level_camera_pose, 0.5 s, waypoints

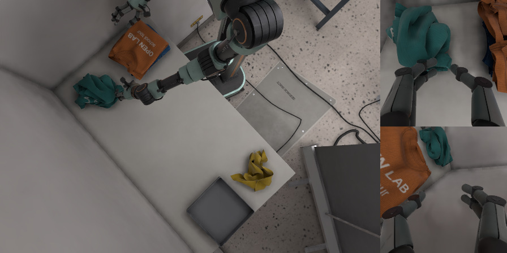R -294 1128 580, -70 49 -52, -45 -87 -21, 70, tips 0 -45 145, 12 43 146, -12 43 146. L -321 1267 314, -61 75 27, 62 23 75, 25, tips 0 22 146, 12 -21 147, -12 -20 147. Base. Camera 1322, 0 99 10, 100 0 0
R427782395430549448455413479070t500500500i500500500m500500500 L420817328439575527562523575025t500500500i500500500m500500500 B500500500

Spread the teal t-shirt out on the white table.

R427782395430549448455413479071t500499500 L417825330439574527562523575025
